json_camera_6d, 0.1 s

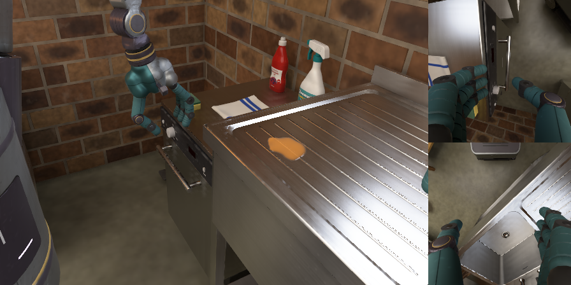R 264 105 311, -2 84 54, 28 -51 81, 202, tips 0 -119 232, 37 116 235, 0 116 235, -37 116 235. L -154 -70 1175, 23 74 63, -85 47 -24, 66, tips 0 49 232, 37 -45 235, 0 -46 234, -37 -46 234. Camera 1343, 2 -84 -54
{"right": {"position": [0.264, 0.105, 0.311], "rotation": [-0.959, -0.169, 0.229, 0.284, -0.512, 0.811], "gripper": 0.202, "thumb": [0.000, -0.119, 0.232], "index": [0.037, 0.116, 0.235], "middle": [0.000, 0.116, 0.235], "ring": [-0.037, 0.116, 0.235]}, "left": {"position": [-0.154, -0.070, 1.175], "rotation": [0.479, 0.483, -0.733, -0.848, 0.470, -0.244], "gripper": 0.066, "thumb": [0.000, 0.049, 0.232], "index": [0.037, -0.045, 0.235], "middle": [0.000, -0.046, 0.234], "ring": [-0.037, -0.046, 0.234]}}

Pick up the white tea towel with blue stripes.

{"right": {"position": [0.264, 0.105, 0.311], "rotation": [-0.959, -0.168, 0.229, 0.283, -0.513, 0.810], "gripper": 0.202, "thumb": [0.000, -0.119, 0.232], "index": [0.037, 0.116, 0.235], "middle": [0.000, 0.116, 0.235], "ring": [-0.037, 0.116, 0.235]}, "left": {"position": [-0.118, -0.112, 1.178], "rotation": [0.479, 0.483, -0.733, -0.864, 0.407, -0.296], "gripper": 0.067, "thumb": [0.000, 0.049, 0.232], "index": [0.037, -0.046, 0.235], "middle": [0.000, -0.046, 0.235], "ring": [-0.037, -0.047, 0.234]}}
